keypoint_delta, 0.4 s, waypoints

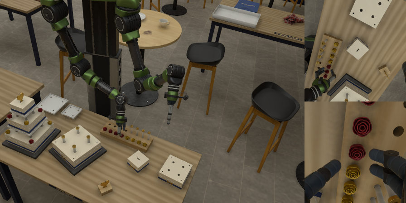R -100 1481 1359, 7 100 -1, 16 0 99, 38, tips 0 -28 145, 12 27 147, -12 27 146. L 179 1099 1170, 0 100 0, -13 0 -99, 126, tips 0 75 145, 12 -74 147, -12 -74 147. Base. Camera 2293, 5 66 75, 100 -7 0

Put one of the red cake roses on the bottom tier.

R500538501500500496501499505t500500500i500500500m500500500 L500500500499500500499500500 B500500500
